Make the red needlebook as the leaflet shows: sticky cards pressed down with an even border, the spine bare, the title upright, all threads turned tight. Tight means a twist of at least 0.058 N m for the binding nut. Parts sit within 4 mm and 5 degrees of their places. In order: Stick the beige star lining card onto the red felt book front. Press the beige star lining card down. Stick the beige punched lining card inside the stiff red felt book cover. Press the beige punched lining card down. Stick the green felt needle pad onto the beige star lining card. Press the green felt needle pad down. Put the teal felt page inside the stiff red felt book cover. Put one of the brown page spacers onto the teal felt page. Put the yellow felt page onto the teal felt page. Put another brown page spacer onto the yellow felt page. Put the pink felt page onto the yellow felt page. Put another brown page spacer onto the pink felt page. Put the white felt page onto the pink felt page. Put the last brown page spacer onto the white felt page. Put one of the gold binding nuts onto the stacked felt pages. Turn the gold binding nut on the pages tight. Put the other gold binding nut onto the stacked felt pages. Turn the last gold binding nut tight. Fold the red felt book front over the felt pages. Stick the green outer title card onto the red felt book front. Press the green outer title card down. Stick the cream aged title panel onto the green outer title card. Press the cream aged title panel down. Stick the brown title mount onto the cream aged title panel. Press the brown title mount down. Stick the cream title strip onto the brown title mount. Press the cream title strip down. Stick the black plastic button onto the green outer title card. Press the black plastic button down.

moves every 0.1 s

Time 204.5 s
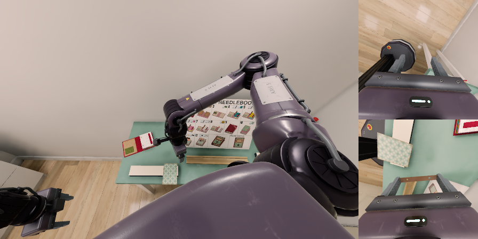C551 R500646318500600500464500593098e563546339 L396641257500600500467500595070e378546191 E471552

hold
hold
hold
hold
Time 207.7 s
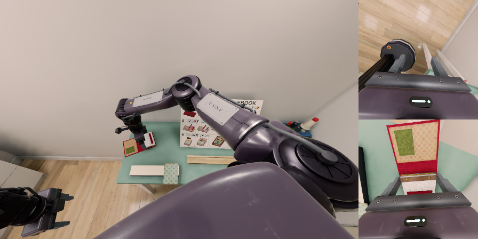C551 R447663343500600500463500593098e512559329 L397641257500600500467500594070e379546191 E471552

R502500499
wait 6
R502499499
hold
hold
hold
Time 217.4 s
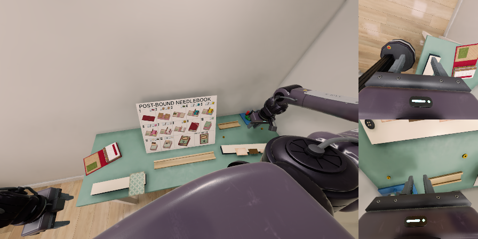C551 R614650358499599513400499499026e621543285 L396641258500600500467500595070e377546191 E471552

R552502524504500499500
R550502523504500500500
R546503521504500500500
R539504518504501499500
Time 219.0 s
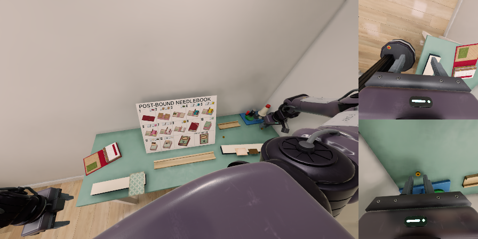C551 R644664368500598521400500499026e616549299 L396641258500600500467500595070e377546191 E471552

R500510498
R500505499
hold
hold
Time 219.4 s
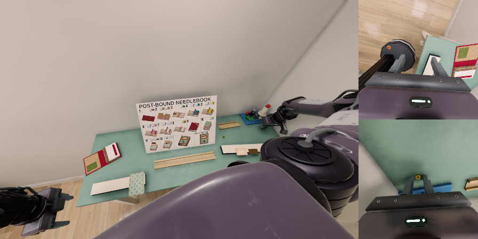C551 R644667368500598521400500499026e615550300 L396641257500600500467500595070e377546191 E471552

R500498498500500500482
hold
hold
hold
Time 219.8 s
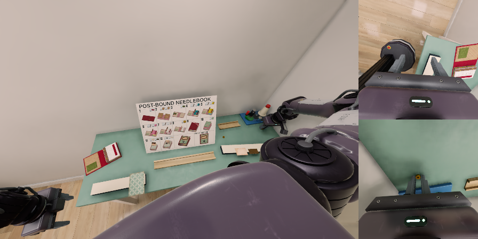C551 R644667368500598521400500499013e615550300 L396641257500600500467500594070e377546191 E471552

hold
hold
R499499499500500500495
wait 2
R500487499
R498474498500499500500
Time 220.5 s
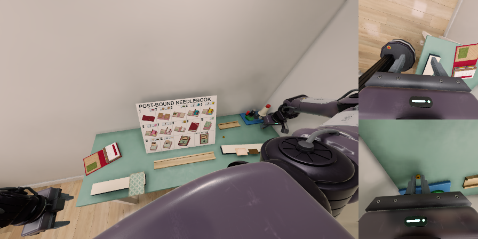C551 R644665368500598521400500499013e616549299 L396641257500600500467500594070e377546191 E471552

R490466492500492500500e512490476
R478466485499482500500
R465479477499472500500
R457493471498464500500
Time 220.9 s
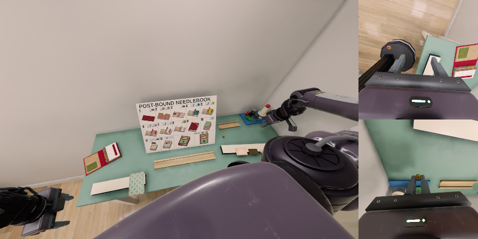C551 R635652362495598519404501473013e620544287 L396641258500600500467500595070e377546191 E471552

R453499470498461499500
R454500470498461499500
R454500469499461499500
R454500468499461499500
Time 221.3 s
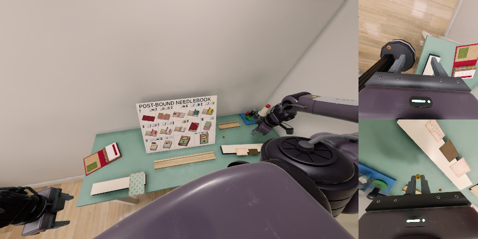C551 R612652347487599510442501418013e622538281 L396641258500600500467500594070e377546191 E471552

R455499468499461499500e500493495
R455499468499461499500e500496497
R456500468499461498500e500497500
R455500469499461498500
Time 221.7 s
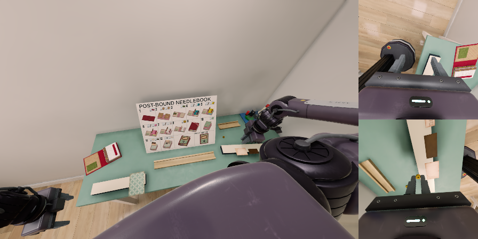C551 R592652334487599500500500400013e622536279 L396641258500600500467500594070e377546191 E471552

R455500470500461499500
R456500471500462499500
R456499474501462498500
R454498478501461499500
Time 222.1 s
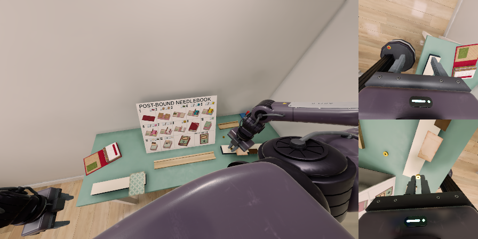C551 R571652322491599494557500418013e621536285 L396641258500600500467500595070e377546192 E471552

R453498482501462499500
R452498486501462499500
R451498491501462499500
R451497495501462499500
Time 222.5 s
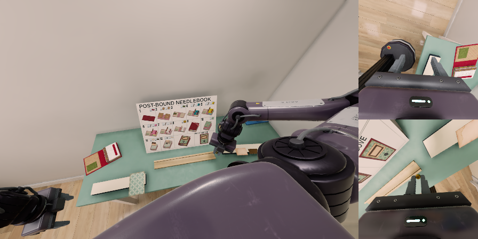C551 R550651317497600492593500464013e616547300 L396641258500600500467500595070e377546191 E471552

R449496498502461500500
R448496500502461500500e459532547
R448496501502462500500
R447496501502462500500e445516544
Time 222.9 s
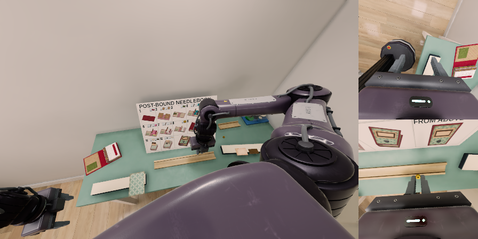C551 R526650318501600494597500524013e599561320 L396641257500600500467500595070e378546191 E471552

R447496500501462501500e440500541
R448496501502461501500e437488536
R448496500502461501500e434479530
R447496500501462502500e433468523
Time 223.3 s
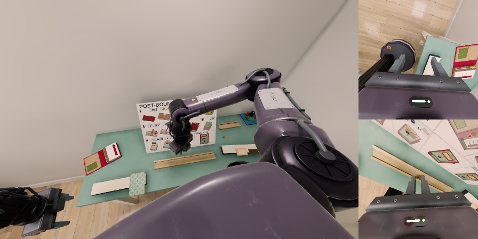C551 R503648319503600498566499575013e571557336 L396641257500600500467500595070e378546191 E471552

R448495501501462502500e439472514
R449495502501462502500e444486505
R453496500500465502500e453493501
R459497500500469502500
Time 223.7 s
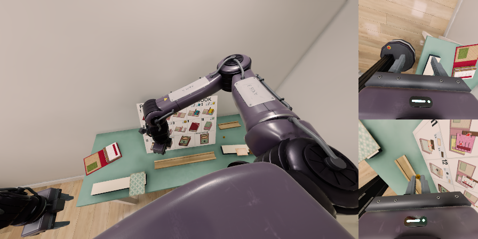C551 R481646320502600500516500599013e547548340 L397641257500600500467500595070e378546191 E471552

R471498500500478502500
R482497500500486502500
R493498500500493501500
hold
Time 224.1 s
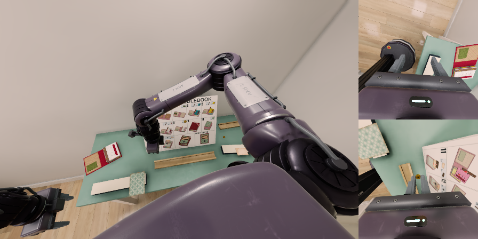C551 R474646320500600500498500600013e538547339 L397641257500600500467500594070e378546191 E471552

hold
hold
R501500499
hold
R502500500
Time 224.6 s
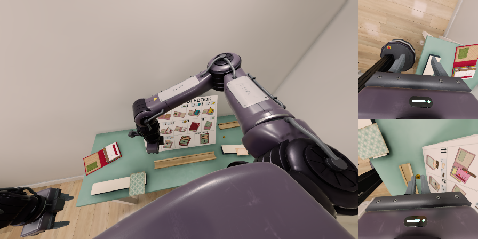C551 R474646320500600500498500600013e538547339 L397641257500600500467500595070e378546191 E471552

hold
hold
hold
B501503503
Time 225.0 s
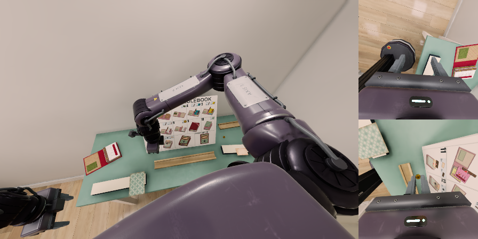C551 R474646320500600500498500600013e539547339 L397641257500600500467500594070e378546191 E471552

B504513512
B508526525
B512538537
B514545544
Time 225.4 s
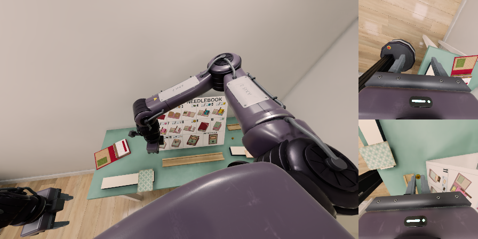C552 R472646320499600500498500600013e531547339 L395640257499600500467500595070e373546187 E471552

B515549547
B514547545
B512541540
B509530531
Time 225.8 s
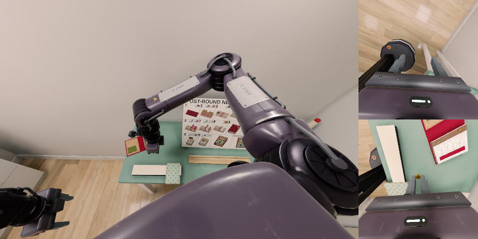C551 R475646320501600500498500600013e541547339 L398641257501600500467500594070e380546190 E471552

B505518519
hold
hold
hold
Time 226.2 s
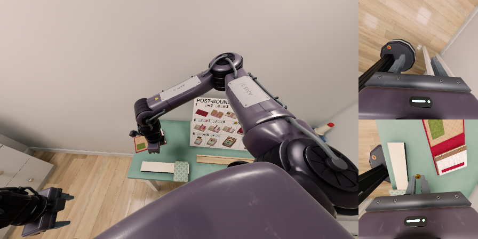C551 R475646321500600500498500600013e540547340 L398640258500600500467500595070e379546192 E471552

hold
hold
hold
hold
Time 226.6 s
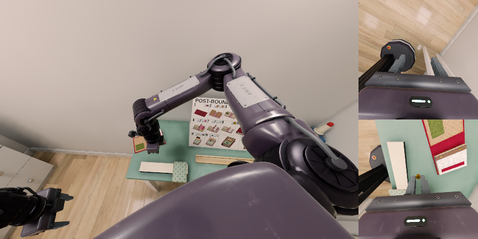C551 R474646320500600500498500600013e539547339 L397641257500600500467500595070e379546191 E471552

hold
hold
hold
R499501504500491499500 L506501511501500497460
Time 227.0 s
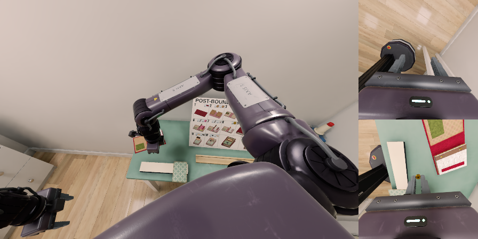C551 R474646320500600500498500600013e538547339 L397641257500600500467500595070e378546191 E471552

R496502509501482497500 L512503524502500494460
R494504515501473496500 L518504537503500492460
R493505519502466495500 L523505547504500490500
R492505521503462495500 L526506552505500488460
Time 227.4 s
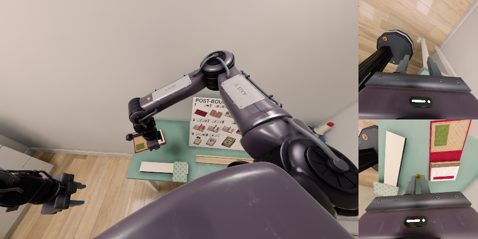C551 R472647326505600502466500594013e532545338 L403642270510599503467500594048e376544206 E471552

R491506521503460495500 L527505554505500487460e499498547
R491506521504460496500 L527505554505500487500
R490506521505460497500 L526504554505500487500
R491509520506463498500 L527505555505500487500
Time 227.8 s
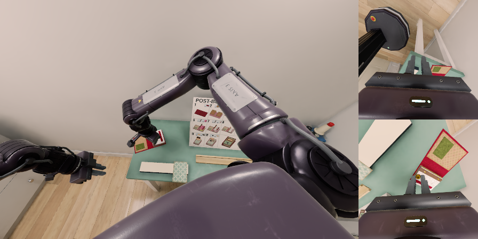C552 R467651336508599513414500551013e523542334 L416646297532594510467501595008e377545225 E471552

R492511518505468498500 L527505555506500487500
R496514510503480499500 L526504555505500487500
R499515503 L525504554505500488500
R501510500 L526505554505500488500e521519541
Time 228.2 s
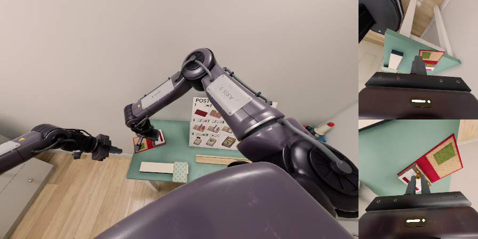C552 R464657341505598520402500522013e519543333 L427648322550585516468501595000e382553243 E471552

L525507552505500488500e525520540
R502500499500500500500 L520514543505500490500
L514521529503499493500
L507522514502499497500
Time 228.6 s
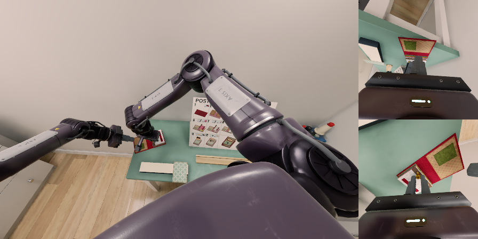C552 R464658341505598520402500522013e519544332 L436655340563575520468501595000e393563257 E471552

L502517503
L500509498
hold
R501499499
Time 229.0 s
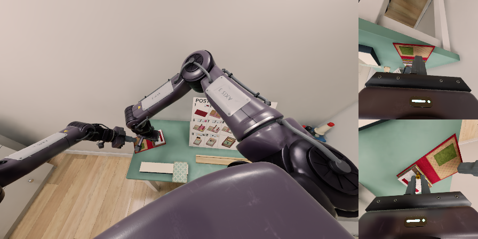C552 R464658341505598520402500522013e519544333 L437660342563575522468500595000e395566259 E471552

L500499499
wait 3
R501498499 L500499499
hold
R501499500
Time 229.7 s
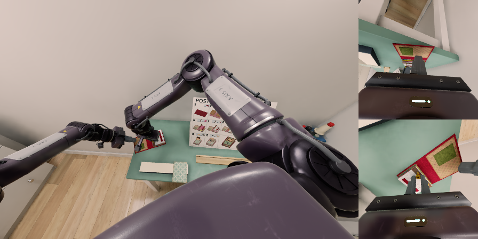C552 R464658341505598520402500522013e519543333 L436660342563575522468500595000e395566259 E471552

hold
hold
R501502499 L507504501
R502503499 L513508503
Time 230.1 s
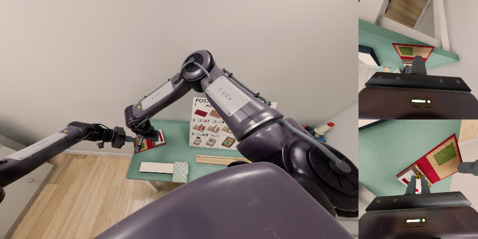C552 R464658341505598520402500522013e519544333 L437660342563575522468500595000e395566260 E471552

R502502500 L513509503500500499500
L511507503
L507503501500500500500
hold
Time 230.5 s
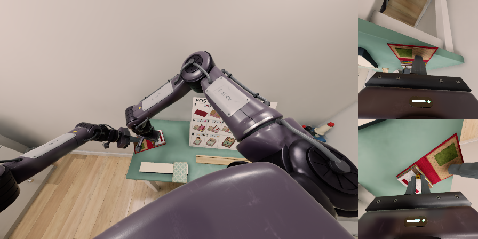C552 R464659341505598520402500522013e518544332 L442664343564574521468500595000e398569262 E471552

hold
hold
hold
R501500499
R501500498
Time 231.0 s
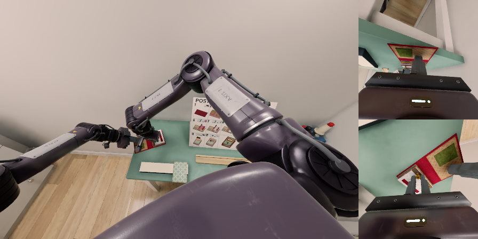C552 R464659341505598520402500522013e519544333 L442664343564574521468500595000e398569262 E471552

R501501498
R501501498
R501501499
R501502500
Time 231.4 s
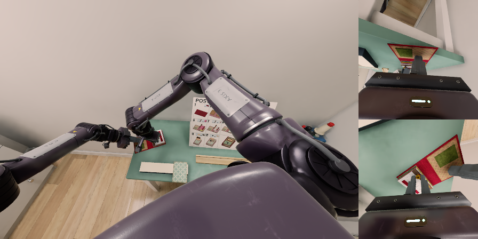C552 R464660341505598520402500522013e518545333 L442664343564574521468500595000e398569262 E471552

R501502500
R501501499
R501501499
R501502499
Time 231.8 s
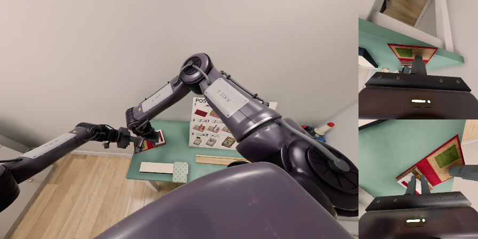C552 R464661341505598520402500522012e518545332 L442664343563574521468500595000e398569262 E471552

hold
R501499499
hold
hold
hold
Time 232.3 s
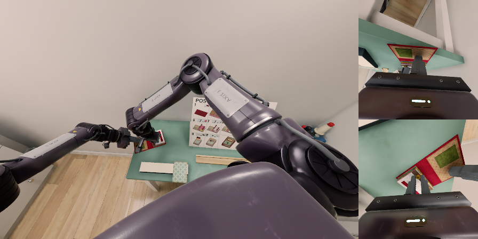C552 R464661341505598520402500522012e518545332 L442664343564574521468500595000e398569262 E471552

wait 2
R501499499500500501510 L501501499
R501499499500500501509 L501503498
R501499499497500501500 L501504498
R500499498493500501500 L501503499
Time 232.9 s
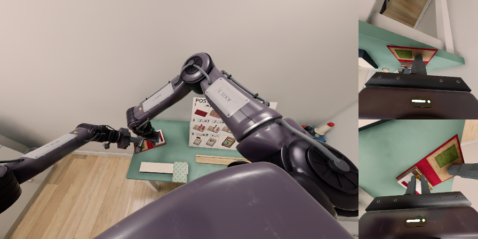C552 R464661341504598518402500522012e519545333 L442665343564574521468500595000e399570262 E471552

R500500497490499502500 L501502499
R501501497489500503500
R501501498491500502500
R500500498494500501500
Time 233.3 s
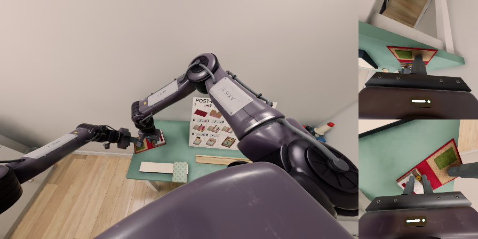C552 R464661340501600504402500521021e523547335 L442665343564574521468500595000e399570262 E471552

R500500499497500501500
R501501499498500501500
hold
hold
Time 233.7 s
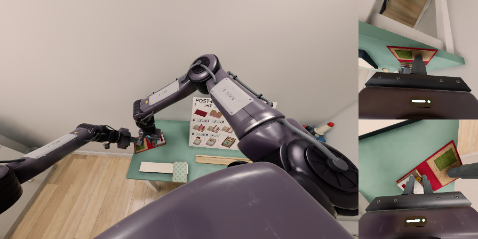C552 R464662340500600500402500522021e524547335 L442665343564574521468500595000e399570262 E471552

R500499499500500500479
hold
hold
hold
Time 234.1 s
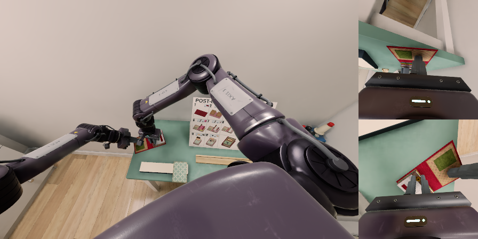C552 R464661340500600500402500522013e524547335 L442665343564574521468500595000e399570262 E471552

hold
hold
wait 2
R501499500500523500500
R501499500500547500500
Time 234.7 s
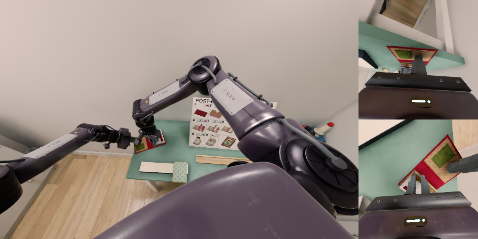C552 R464661340500600500411500545012e525548336 L442665344564574521468500595000e399570262 E471552

R501500500500554500500
R501500500500554500500
R501499500499555500500
R501499500499555500500
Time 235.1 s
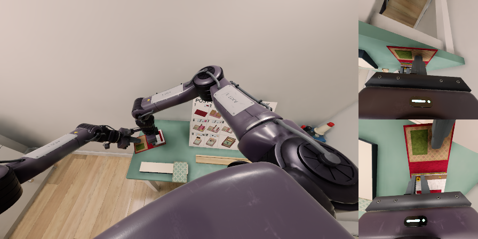C552 R464661340500600500464500593012e529556336 L442665343564574521468500595000e399570262 E471552

R501500499500554500500
R501500499500555500500
R501500499500555500500
R501499499500554500500
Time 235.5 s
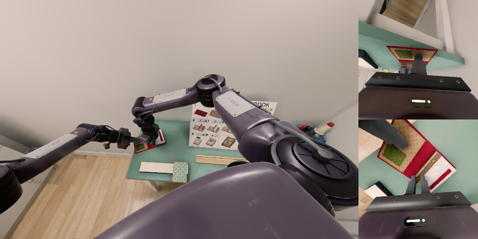C552 R464661340500600500555500583012e531563336 L442665343564574521468500595000e399570262 E471552

R501499499499554500500
R501499499499555500500
R501500499500555500500
R501500499500554500500e498502499
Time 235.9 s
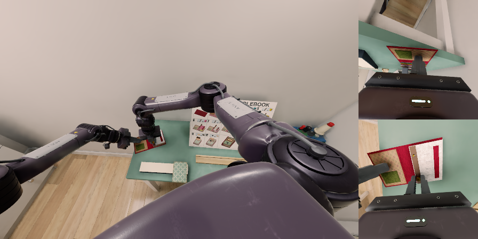C552 R464662340500600500599500514012e533569335 L442665343564574521468500595000e399570262 E471552

R501499499499554500500
R500499499499555500500e498501499
R500500499500555500500e497500499
R500499499500554500500e497498500
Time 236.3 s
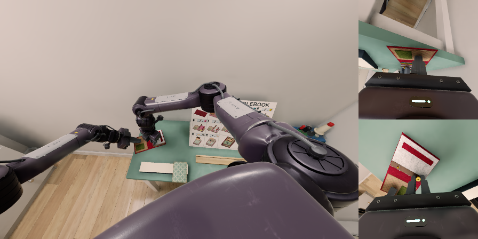C552 R464662340500600500576500435012e533569335 L442665343564574521468500595000e399570262 E471552

R500499499500554500500e497498500
R500499499500555500500e498501499
R500499499499555500500e498501499
R500499499499555501500e499501500
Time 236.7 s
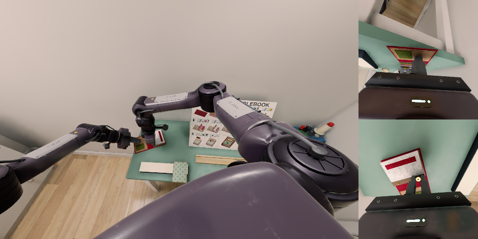C552 R464662340500600500503500400012e533568335 L442665343564574521468500595000e399570262 E471552

R500499500500555500500e498498500
R500499500500554500500e498500499
R500499500500554500500e498500499
R500499499500555501500
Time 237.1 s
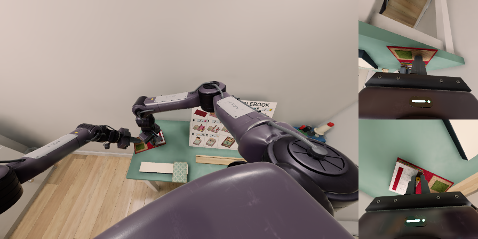C552 R464662340500600500427500431012e533568335 L442665344564574522468500595000e399570262 E471552

R500499500500555501500e501508498
R500500500499551500500
R501499500499531500500
R501499499500511500500 L501502498
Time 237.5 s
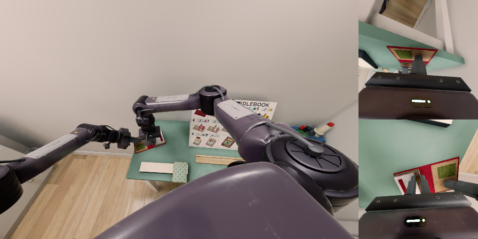C552 R464662340500600500401500484012e534572334 L442665344564574522468500595000e399570262 E471552

hold
hold
R501500499500500500510
R501500499500500500509
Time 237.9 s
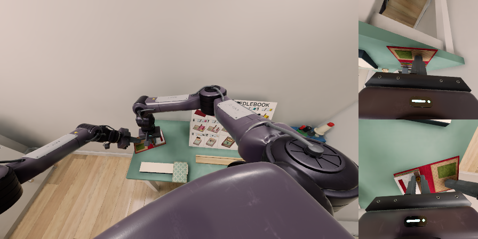C552 R464662340500600500401500485012e534572334 L442665343564574522468500595000e399570262 E471552

hold
hold
hold
hold
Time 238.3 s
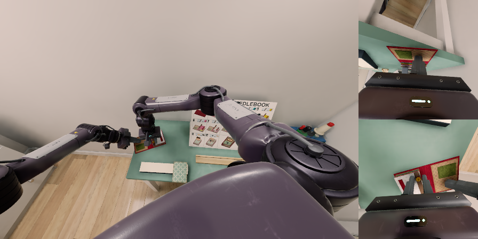C552 R464662340500600500401500485021e534572334 L442665344564574522468500595000e399570262 E471552

R500499499500496501500
R500499499500475501500
R501499500501454500500
R501499500501445500500e493486503
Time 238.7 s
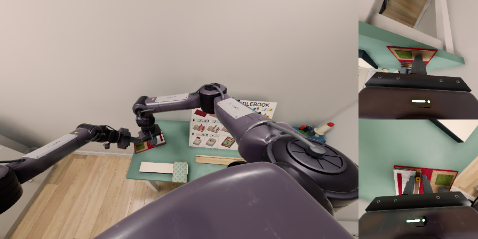C552 R464662340499600500414500450021e534570335 L442665344564574522468500595000e399570262 E471552

R501500499500443500500
R501499499500443500500
R501499499500443500500e493487501
R500499500501444500500
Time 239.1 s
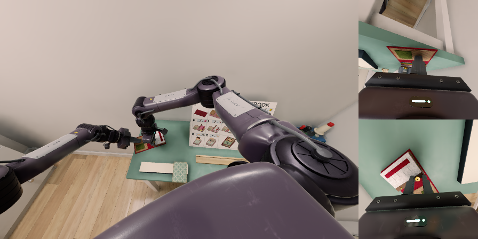C552 R464662340500600500494500400021e532564336 L442665343564574522468500595000e399570262 E471552

R500500500501444500500e492486500
R501500499500443500500
R501499499500443501500e492485501
R501499499500443501500
